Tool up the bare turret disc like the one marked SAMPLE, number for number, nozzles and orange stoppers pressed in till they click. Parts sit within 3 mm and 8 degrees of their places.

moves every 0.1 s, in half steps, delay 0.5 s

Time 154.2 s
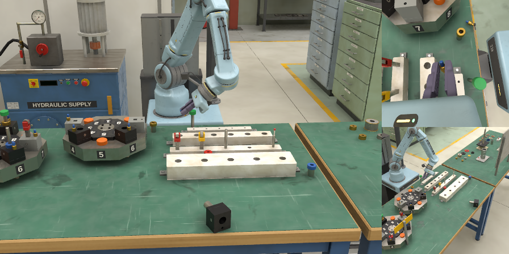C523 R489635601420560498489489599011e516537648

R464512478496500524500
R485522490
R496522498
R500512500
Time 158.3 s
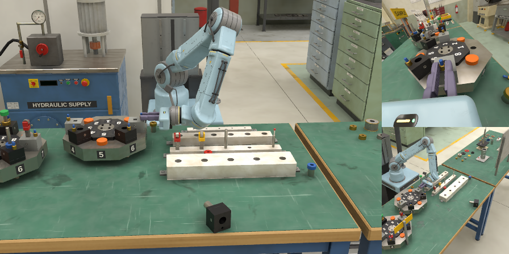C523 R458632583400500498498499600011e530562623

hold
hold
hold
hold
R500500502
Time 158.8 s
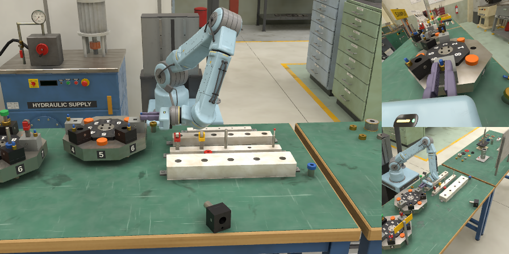C523 R458632584400499498498499600018e530563622

R499498506
R499480506
R500462500498498498500
R503448490486496495500
R508444481471494491506
R514466465452492483500
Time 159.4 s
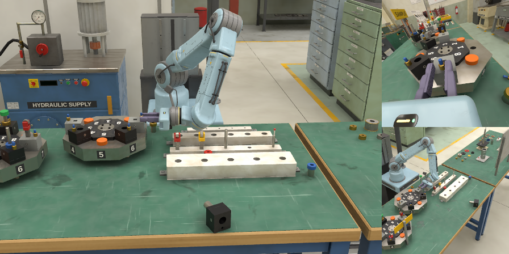C523 R458632584400499498498499600021e530563623

R519494452436490475500
R520506446428492472500
R522508446429494470500
R521508448431496467500
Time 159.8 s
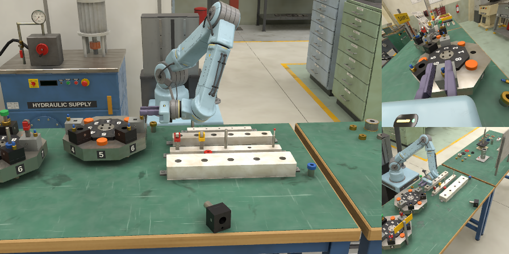C523 R459623583400502496496506600021e527554630

R521508448431500465500
R521506448432504461500
R524508446432506459500
R523506448434508457500
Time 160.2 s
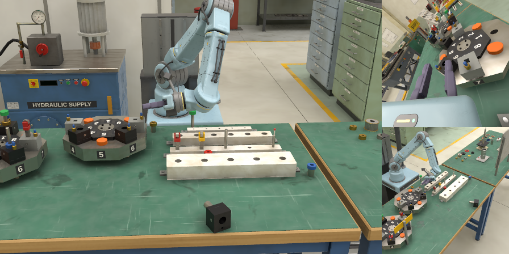C523 R463621572402516485496554584027e522550631

R523506448436510457500
R521506448438514455500
R524508446441516452500
R523506448443518450500
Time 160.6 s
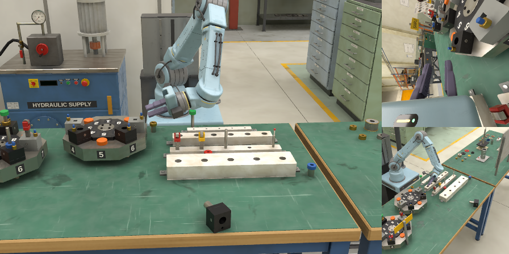C523 R468623561409532474517587546027e517547631

R523506448445520448500
R524512446447522446500
R525518448451526445500
R525520448454528443500
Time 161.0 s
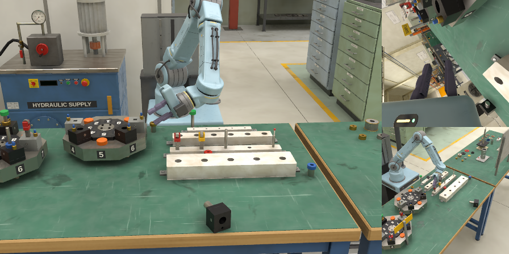C523 R473625549419546463550587499027e512546629

R525522448456528441500
R523522448460530440500
R525522448462532438500
R525522448466534438500
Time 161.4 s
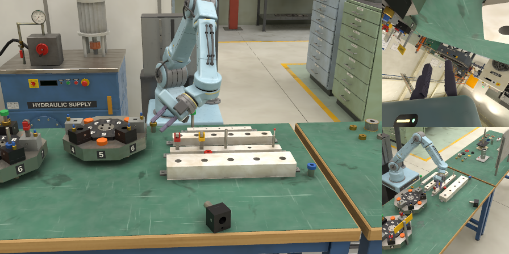C523 R478627537433558454574552458027e508547626

R525520450470534439500
R525522450474536437500
R525522448477538433500
R525522448481538434500e455526465
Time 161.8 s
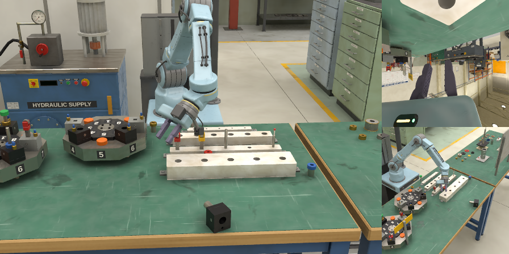C523 R483631527448567447575507434027e505550622

R525520450485538436500e451528465
R525522450489538434500e452534463
R527522451493540433500
R527522451497540433500
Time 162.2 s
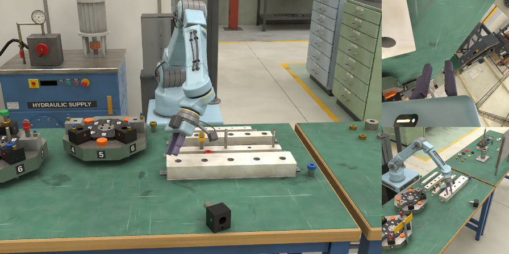C523 R489636516467575442546459421027e500554615

R527522451499538434500
R527522451503540432500
R527520453507538434500
R525518456510534441500
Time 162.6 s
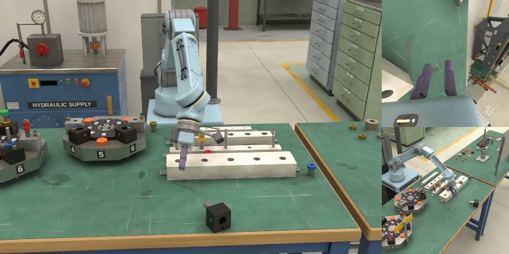C523 R495640505488579439494438421027e490561607

R522516462512530447500
R517514472510524459500
R512510479507516473500
R509506487504510482500
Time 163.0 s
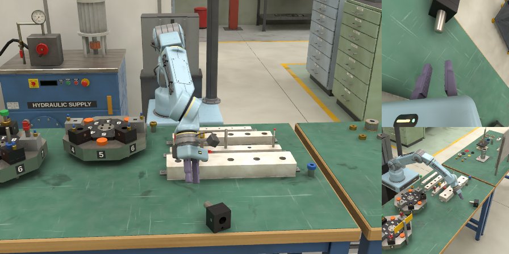C523 R500645494509579439442455433027e481572599

R505504490503506486500
hold
R500502498
hold
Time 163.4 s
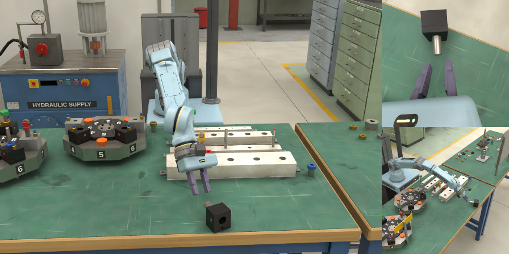C523 R505648485526577441415488448027e477585592

hold
hold
hold
R509520487502502500500
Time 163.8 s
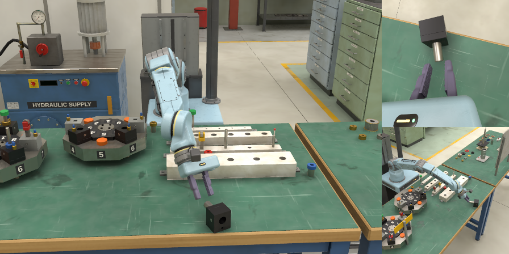C523 R506649483530575442412499452027e476589591

R517536474502504500500
R517538474502504500500
R510522483
R509512493
R508508499
R504502500
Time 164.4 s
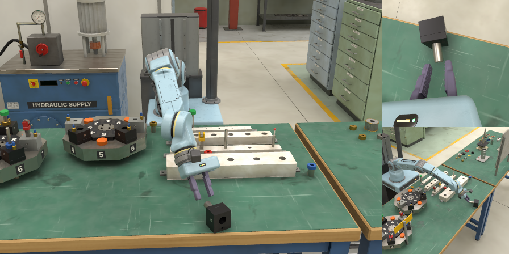C523 R507652481530576442412499453027e480596589

hold
R502500500
R502500500500500500481
hold
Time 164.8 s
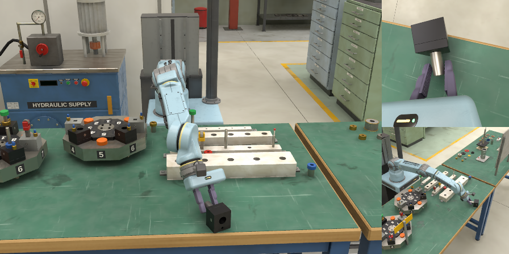C523 R509657478529576442411499454027e482602587

hold
hold
hold
hold
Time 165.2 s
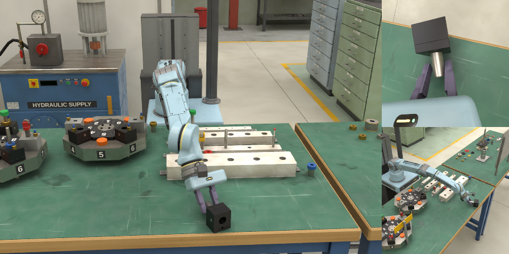C523 R510657478529576442411499455027e483602587

hold
hold
R498482502
R491466507502496500500
